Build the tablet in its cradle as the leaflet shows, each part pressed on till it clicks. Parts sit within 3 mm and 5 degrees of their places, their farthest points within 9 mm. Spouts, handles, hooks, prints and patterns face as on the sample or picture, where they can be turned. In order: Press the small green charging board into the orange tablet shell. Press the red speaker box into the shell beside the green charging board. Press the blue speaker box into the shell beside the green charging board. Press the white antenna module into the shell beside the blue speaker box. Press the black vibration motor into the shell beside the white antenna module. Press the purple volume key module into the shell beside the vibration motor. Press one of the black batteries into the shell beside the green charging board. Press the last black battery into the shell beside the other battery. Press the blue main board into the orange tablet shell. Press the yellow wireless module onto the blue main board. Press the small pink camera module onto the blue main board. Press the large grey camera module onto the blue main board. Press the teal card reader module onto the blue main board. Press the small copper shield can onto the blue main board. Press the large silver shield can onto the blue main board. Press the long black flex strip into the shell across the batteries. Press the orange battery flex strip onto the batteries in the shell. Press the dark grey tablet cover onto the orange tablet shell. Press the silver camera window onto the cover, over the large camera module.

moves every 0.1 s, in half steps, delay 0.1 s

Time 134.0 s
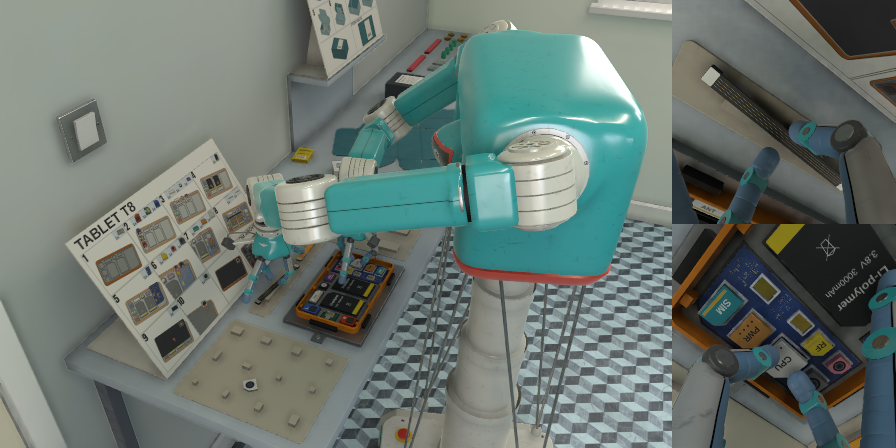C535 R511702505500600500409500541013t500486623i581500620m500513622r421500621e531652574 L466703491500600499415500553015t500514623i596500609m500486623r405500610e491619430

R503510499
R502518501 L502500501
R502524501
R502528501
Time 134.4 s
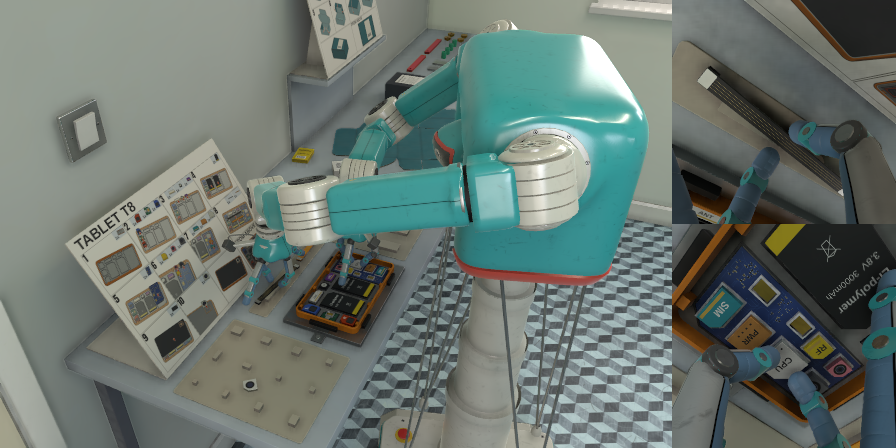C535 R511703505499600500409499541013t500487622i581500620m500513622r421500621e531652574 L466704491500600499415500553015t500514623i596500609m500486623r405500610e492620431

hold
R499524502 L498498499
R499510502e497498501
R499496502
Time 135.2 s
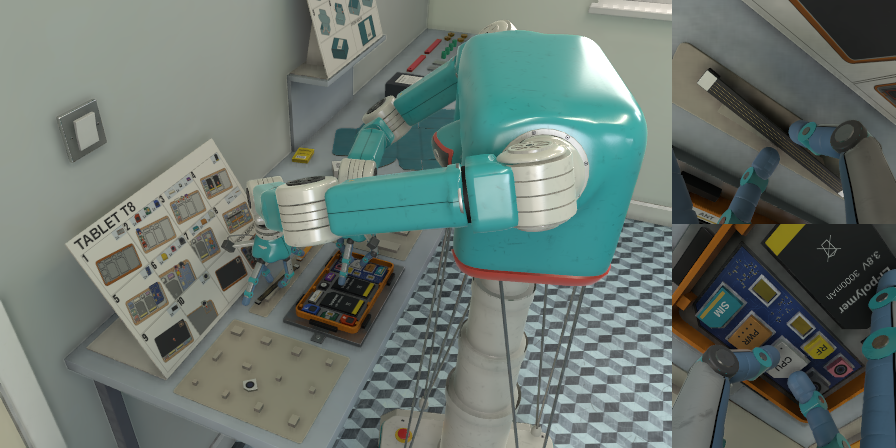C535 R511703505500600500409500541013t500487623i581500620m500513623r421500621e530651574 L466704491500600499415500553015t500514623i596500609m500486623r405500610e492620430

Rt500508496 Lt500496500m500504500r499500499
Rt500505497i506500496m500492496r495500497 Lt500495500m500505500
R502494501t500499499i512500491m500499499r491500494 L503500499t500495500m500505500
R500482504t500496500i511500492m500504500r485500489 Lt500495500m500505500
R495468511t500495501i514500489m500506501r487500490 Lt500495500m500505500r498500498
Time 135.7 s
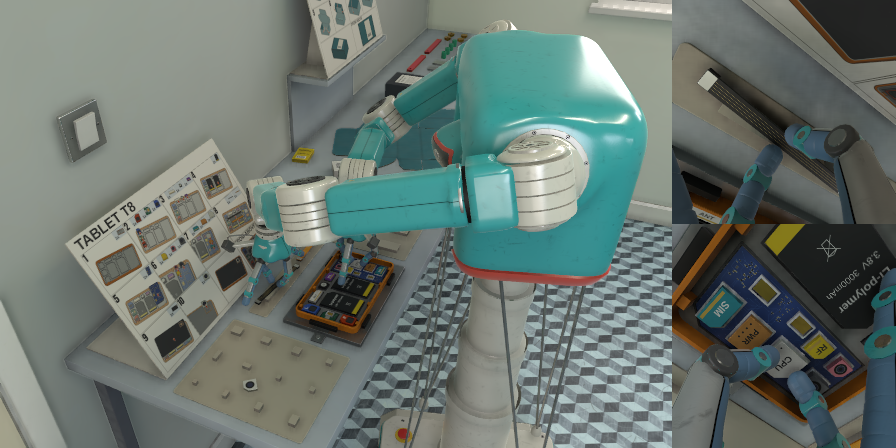C535 R511703505500600500409500541013t500487623i582500619m500513623r419500620e530651574 L465704491500600499415500553008t500510623i596500609m500489623r406500610e492620430

R480460535t500496501m500506501r491500493 Lt500495500m500505500
R466456562i507500494m500503501 Lt500499499m500503498
R455464583 Lt500496497i499500501m500508495r499500499
R449474591r499500499 Lt500492495i497500503m500512492r502500501
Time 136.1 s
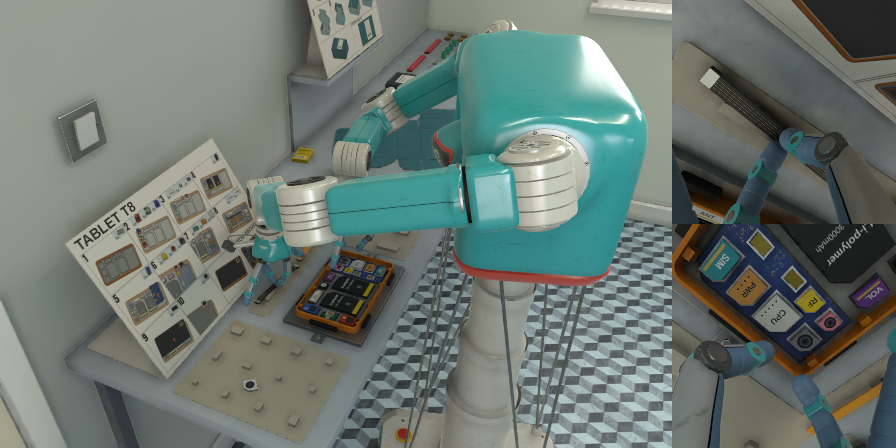C535 R507695513499600500409499541023t500482623i596500609m500518623r405500609e530647581 L466704490500600499415500553000t500506623i596500609m500494624r406500611e492620430

R447480595498502499500 L502492501t500491495i495500504m500514492r504500504
R447482595 L504484500i495500504r505500504
R451488590 L515464496502498501500i495500504r504500503
R459496578 L531450490502496501500i495500504r504500503
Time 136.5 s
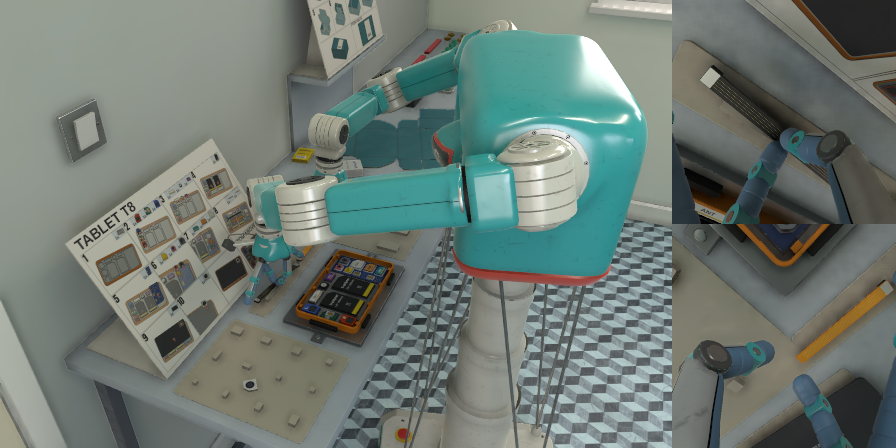C535 R495690533500600500409500541023t500482623i596500608m500518623r404500608e533639595 L466703491500600499415500553000t500506623i592500612m500494623r411500614e491619430

R473504551 L559454480500494500500i494500504
R487508529 L587470475500490500500
R496504509 L603484471500488500500i494500504
R499500502 L608494469501488498500i494500503r501500501
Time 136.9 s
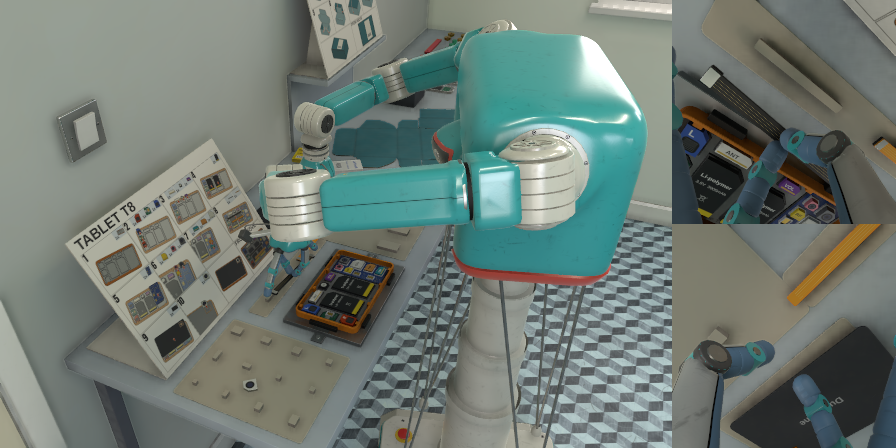C535 R489691545500600500409500541023t500482623i596500608m500519623r404500608e536636600 L478695487499600500413499549000t500506623i586500616m500494623r414500617e488612421

L598504471501490498500i494500503
L581514475499492497500i494500503e500506489
L553518484498494499500
L527516494500496500500
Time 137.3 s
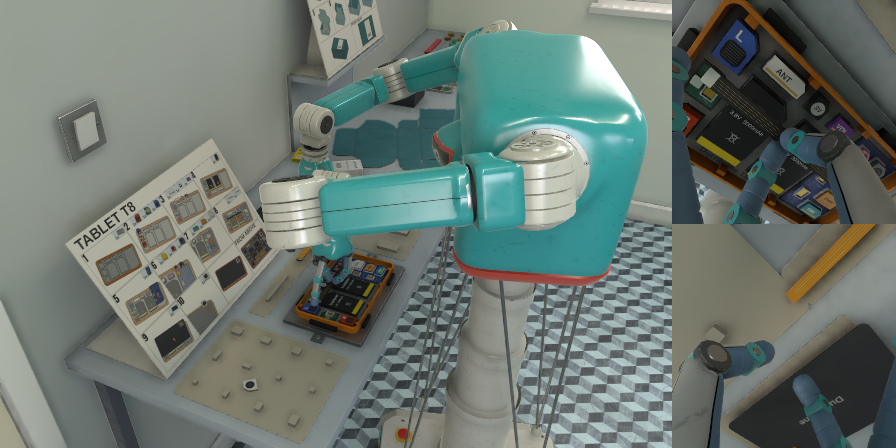C535 R488692545500600500409500541023t500482623i596500608m500519623r404500608e536636600 L498696481500600501409500542000t500506623i579500620m500494623r415500618e488611416

L512508499i498500501
hold
hold
L500498500
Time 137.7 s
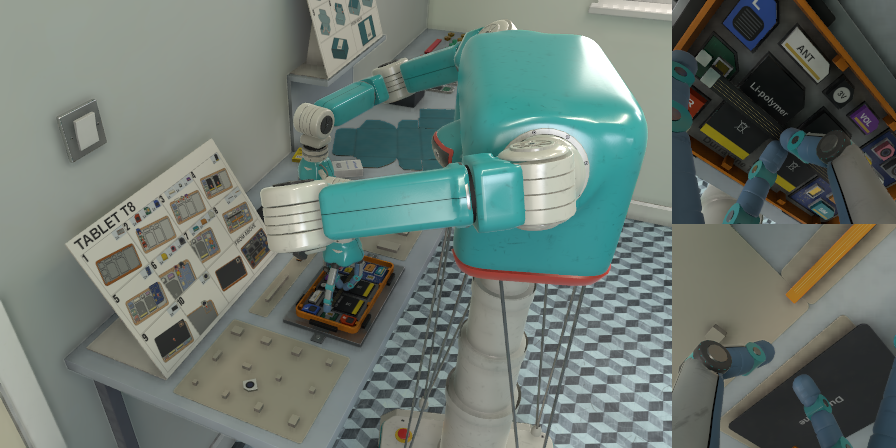C535 R488692545500600500409500541023t500482623i596500608m500519623r404500608e536636600 L502699480500600501409500541000t500506623i576500622m500494623r415500618e488613416

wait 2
L503504499
L503510499
L503512499
L503514499
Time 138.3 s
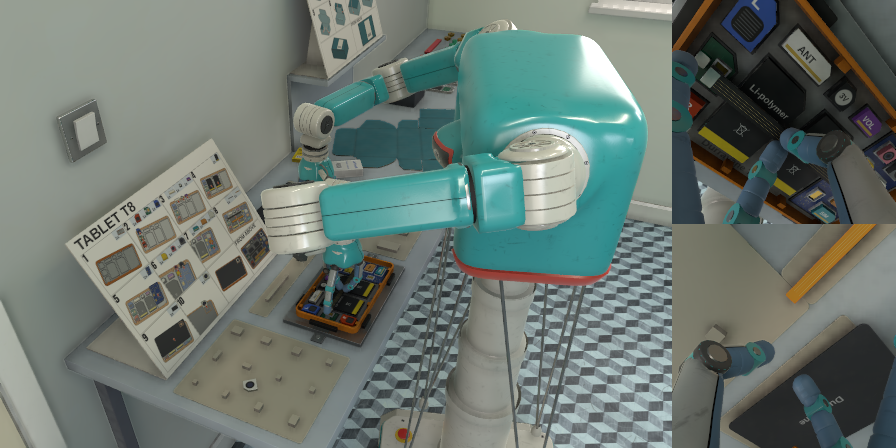C535 R488692545500600500409500541023t500482623i596500608m500518623r404500608e536636600 L501700480500600500409500541000t500506623i576500622m500494623r415500618e488614417

L500512500
L500508500500498500500
R502498501 L500514500
L500522500
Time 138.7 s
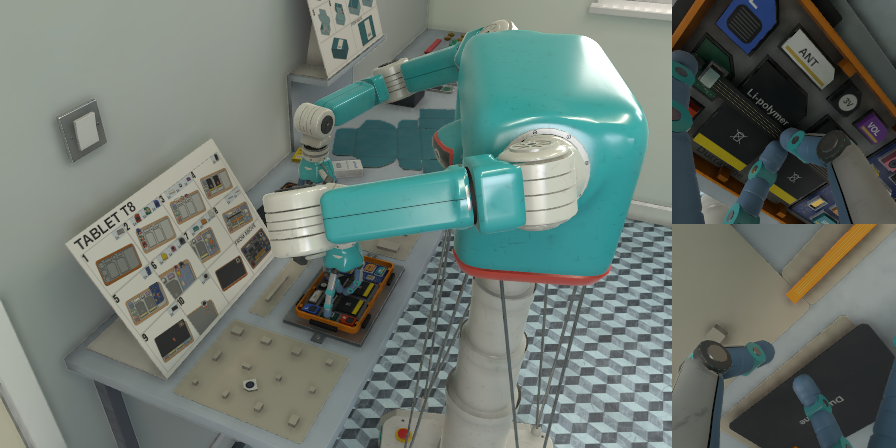C535 R488692545500600500409500541023t500482623i596500608m500518623r404500608e536636600 L502702480500600501409500541000t500506623i576500622m500494623r415500618e488615417

L501526498
L503532499
hold
L503530499
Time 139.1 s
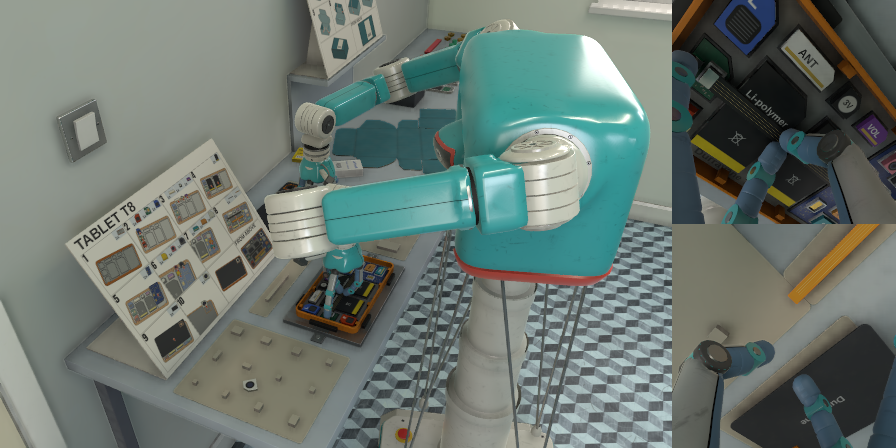C535 R489691545500600500409500541023t500482623i596500608m500519623r404500608e536636600 L501702480499600501408499540000t500505622i576500622m500493623r415500618e489616417

L503516499
L503500499
L503498499
hold
hold
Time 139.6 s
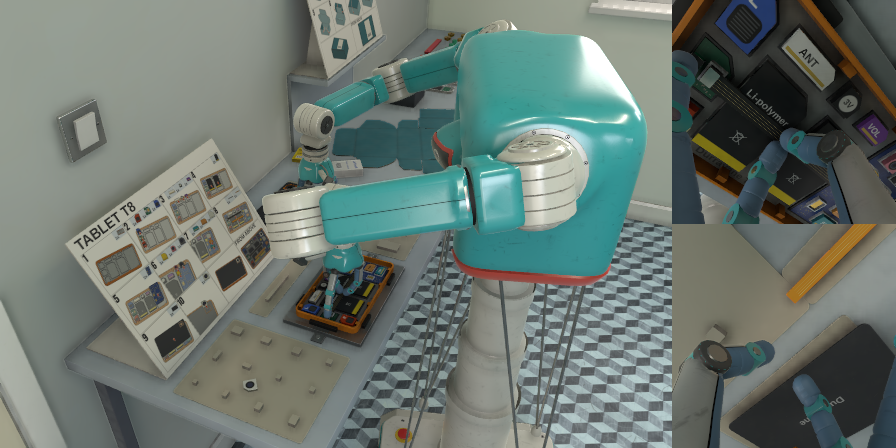C535 R488692546500600500409500541023t500482623i596500608m500518623r404500608e536636600 L501702480500600500408500540000t500506623i576500622m500494623r415500618e489616417

hold
R498500484t500504500m500496500 Lm500513492
R498504466t500503499i499500501m500495498r501500501 L501498498t500494496i505500498m500509494r497500498
R495508443t500503500i500500499m500496500r500500501e470510458 L498488495t500500499i512500493m500501498r495500496
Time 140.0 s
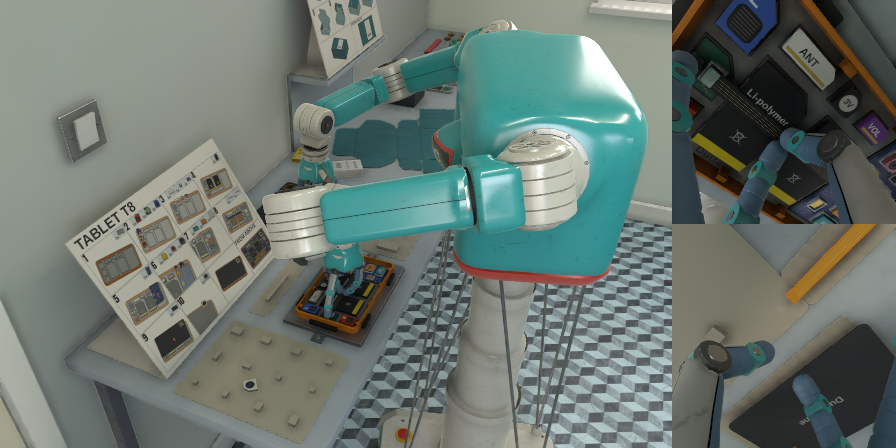C535 R488692544500600500409500541022t500483623i596500608m500518623r404500608e535636599 L502702480500600500408500540000t500506623i576500622m500494623r415500618e489616417

R491512426t500502499i499500500m500496498e463512444 L493476490500498500500t500505500i518500488m500495500r490500492
R493520427t500505498i497500502m500492497r503500503 L481464474500492500500i515500489
R495526441t500501499i501500500m500498499r501500500 L467462455500484500500i510500492r492500493
R498522464500500500500t500503499i501500500m500495498r501500500 L455474439500478500500
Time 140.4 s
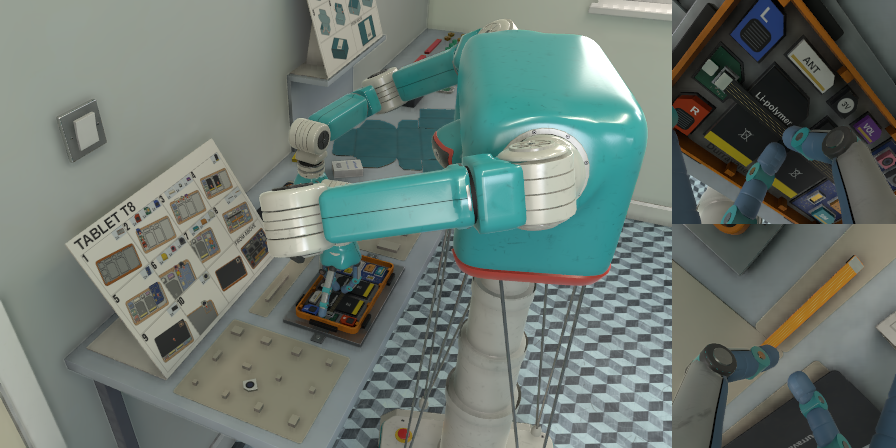C535 R486695531500600500409500541012t500487622i595500609m500512622r405500610e529639589 L499698477500600501407500538005t500510623i591500612m500491622r410500614e488612413

R498514484t500498502i502500499m500504502r497500497 L445488426500476500500r495500496e504478427
R500506496r498500498 L440494419498474499500e508480427
Rr496500496 L438496418498472499500r498500498e513484427
R503498499r498500498 L440498419500472500500r497500498e515488437
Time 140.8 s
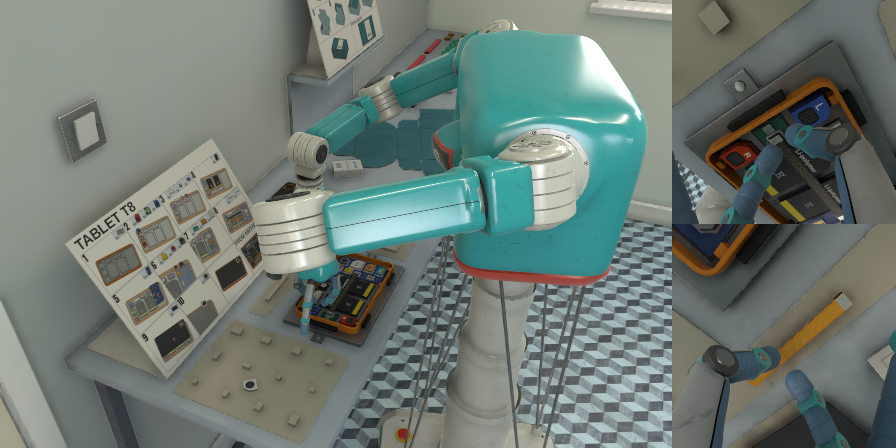C535 R486699526500600500409500541012t500487623i596500609m500512622r407500612e528642584 L488695462500600500402500520008t500511623i596500608m500489623r406500611e488607398

Rr498500498 L440500419500472500500
Rr496500496 L437498420499472502500
R502498501 L437498420499474502500
L439500420500474500500
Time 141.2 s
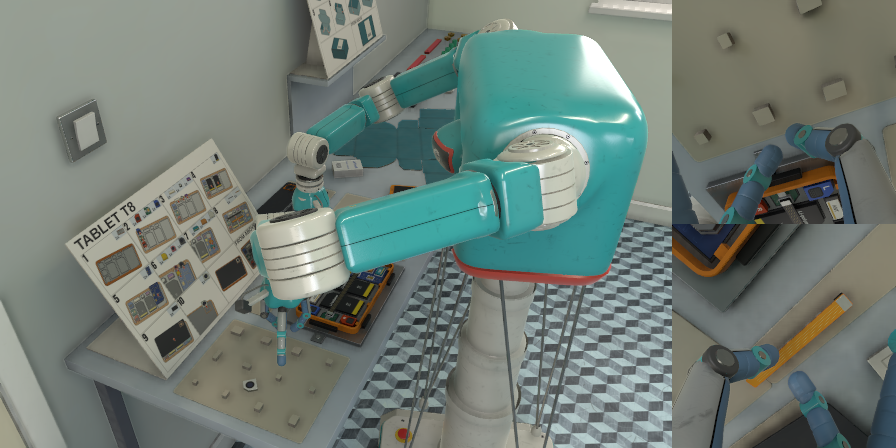C535 R486699525500600500409500541014t500486623i596500609m500514623r408500613e528642584 L474695444500600500400500499008t500511623i596500608m500489623r404500609e492605384

L444502425498474499500
L455510439498478499500
L466518454500484500500
L479520473499492502500
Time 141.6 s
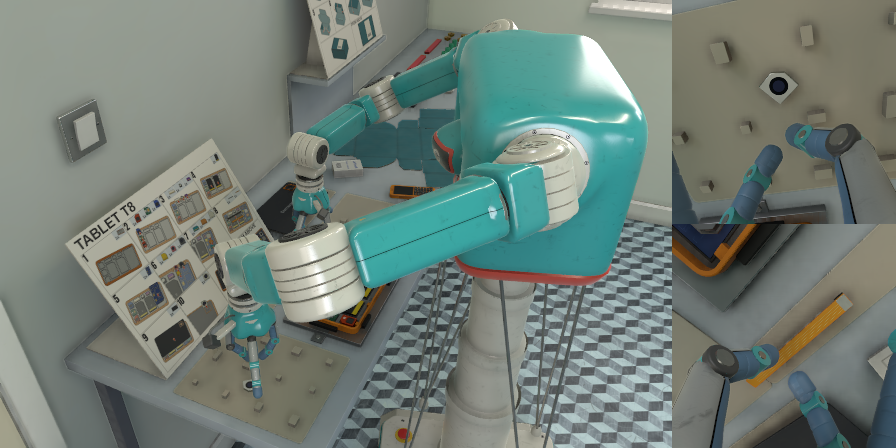C535 R486699526500600500409500541014t500486623i596500609m500514623r408500612e528642584 L462696428501600500402501480008t500511623i596500608m500489623r404500608e496605376

L493516486499496502500
L500506496
L502500501
L502498501
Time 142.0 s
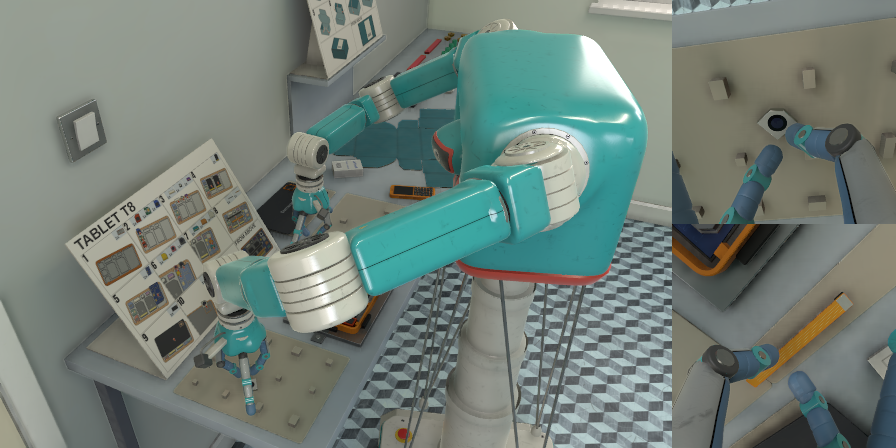C535 R486699526500600500409500541014t500486623i596500609m500514623r408500612e528642584 L459700424500600500403500476008t500511623i596500608m500489623r404500608e496607375

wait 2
R499504497
R495512496500498500500
R493518495500496500500
R495520496
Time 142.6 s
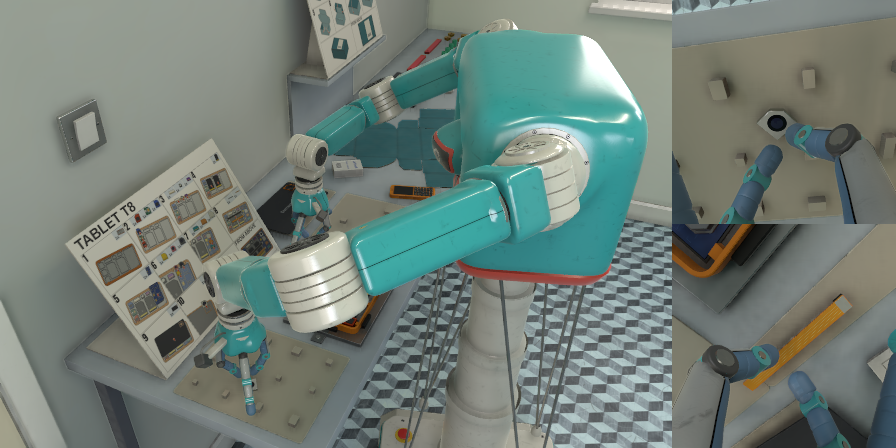C535 R485701525500600500409500541014t500486623i596500609m500514623r408500612e528642583 L459700424500600500403500476008t500511623i596500608m500489623r404500608e496607376

R499516497
R501510498
hold
hold
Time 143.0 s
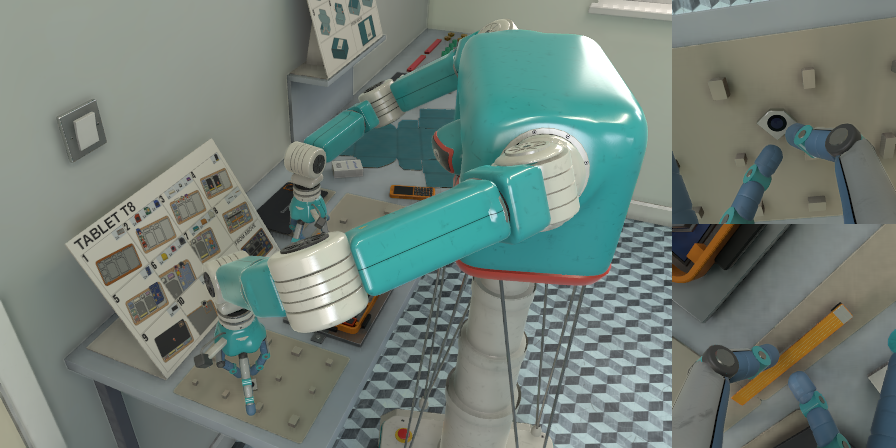C535 R484705525500600500408500540014t500486623i596500609m500514623r408500612e528644582 L459700424500600500403500476008t500511623i596500608m500489623r404500608e496607376

hold
R502498501t500506500m500496501
R503500499
Rt500506500m500495500
Rt500506499m500494499
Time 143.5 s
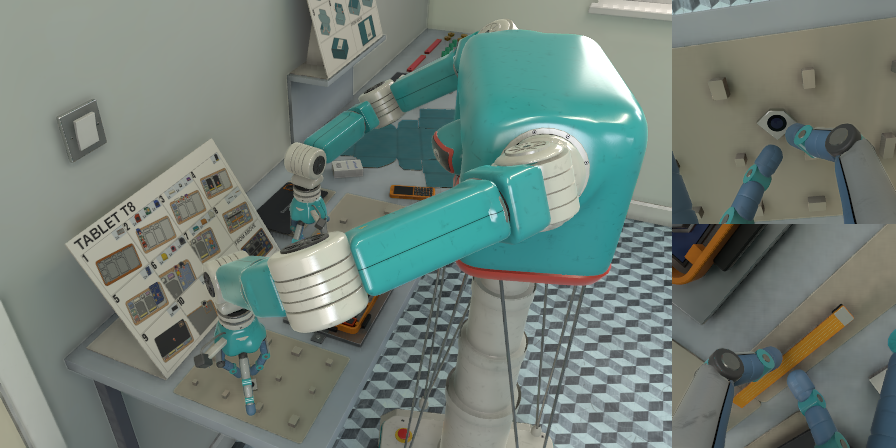C535 R484705524500600500408500540008t500490624i596500609m500512624r408500612e528644581 L459700424500600500403500476008t500511623i596500608m500489623r404500608e496607376

Rt500506499m500494499
Rt500503498m500494497r496500497
R502498501t500506496i498500501m500490494r498500498
Rt500507495i495500504m500488493r502500501
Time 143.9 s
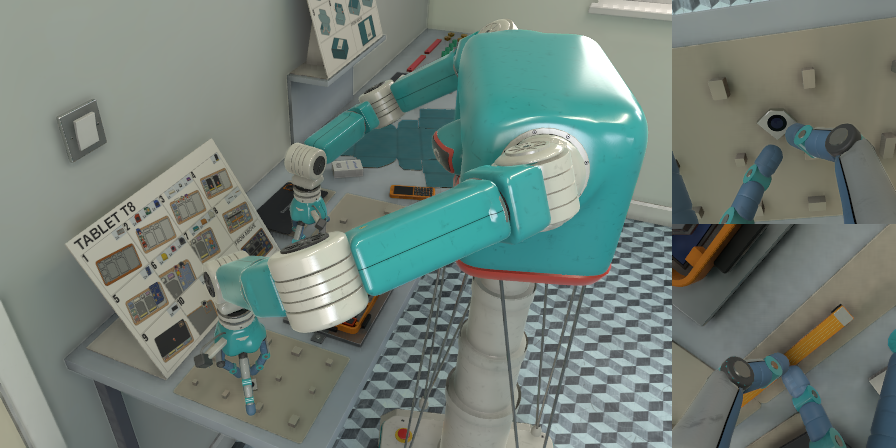C535 R484705524500600500408500540000t500495623i596500609m500507623r407500611e528644581 L459700424500600500403500476008t500511623i596500608m500489623r404500608e496607376

R502492501t500509495i494500505m500487492r505500504
R503486499500498500500i495500504r505500504
R504470495500490500500i497500502r505500504
R507458490500478500500i497500502r506500504
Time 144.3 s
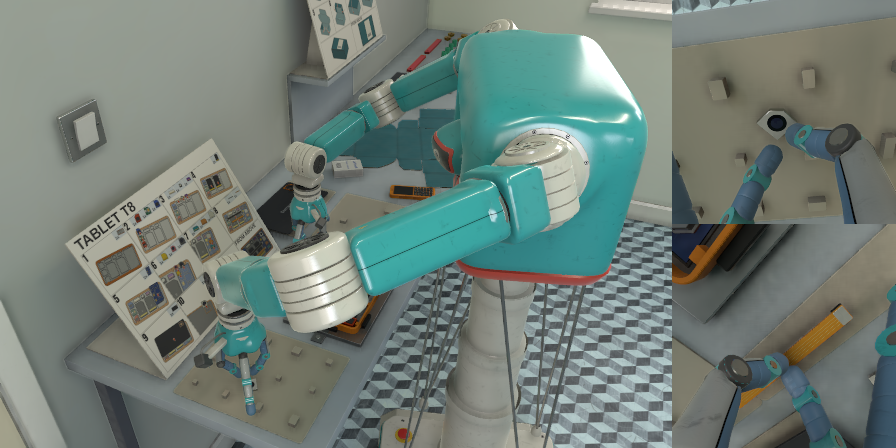C535 R484704524500600500408500539000t500495623i588500615m500507623r410500613e528643582 L459700424500600500403500476008t500511623i596500608m500489623r404500608e496607376

R514456478500456500500r506500504
R523462468500434500500i497500502r506500504
R529474460500418500500i497500502r505500503
R530488457500410500500e479478484
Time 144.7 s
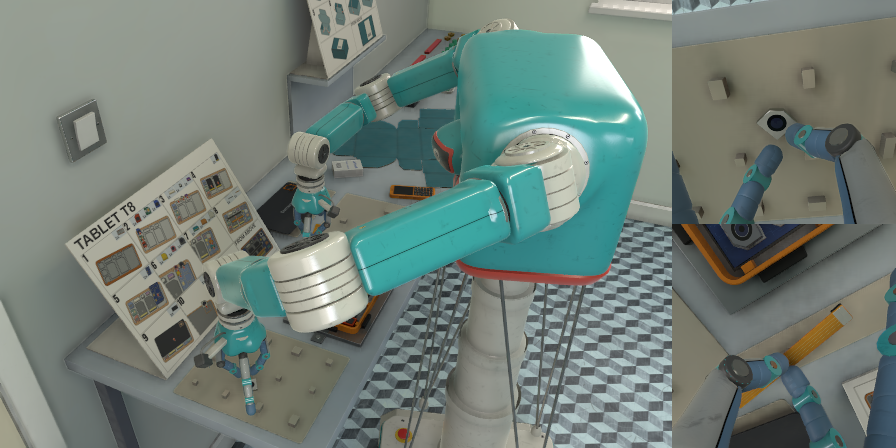C535 R487696520500600500400500508000t500495623i585500617m500507623r416500618e525639582 L459700424500600500403500476008t500511623i596500608m500489623r404500608e496607376

R531494455500406500500e477478479
R531496455500406500500r502500501
R530498457499408502500
R530498457497408501500
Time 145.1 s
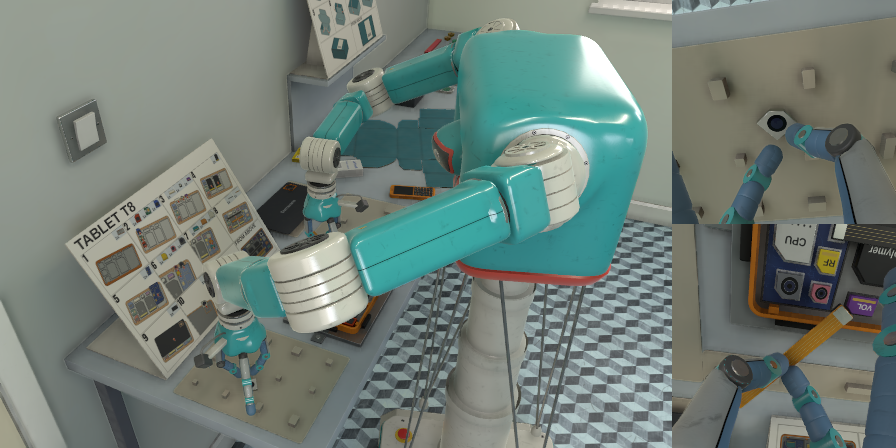C535 R494695511500600501418501443000t500495623i583500619m500507623r420500620e520635577 L459700424500600500403500476008t500511623i596500608m500489623r404500608e496608376

R533496455500406500500
R533496455500406500500
R531498455500406500500r502500501
R530498457500406500500
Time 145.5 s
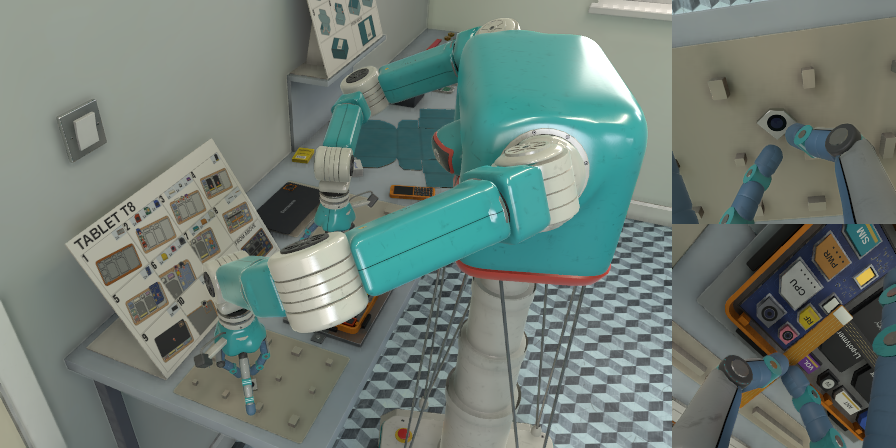C535 R500695501500600500475500403000t500495623i583500619m500507623r421500620e516632571 L459700424500600500403500476008t500511623i596500608m500489623r404500608e496607376

R530498457500408500500
R533496455500408500500
R533498455500408500500
R530500457499408502500
